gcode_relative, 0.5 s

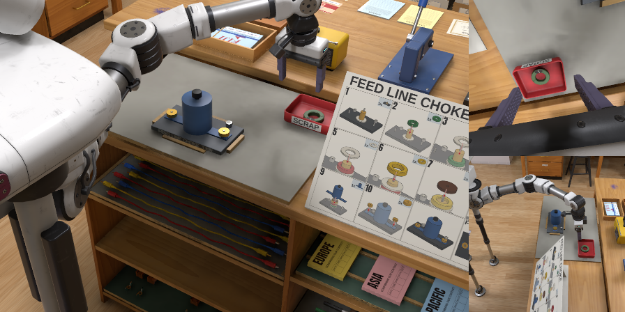R 905 -81 147, 15 2 -99, -10 99 0, 85. Base. Camera -223 -704 929, 64 46 -62, 59 -80 2

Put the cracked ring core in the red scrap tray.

G91 G1 X-24.4 Y9.1 Z20.8 A-0.2 B-0.1 C0.2 S85.0
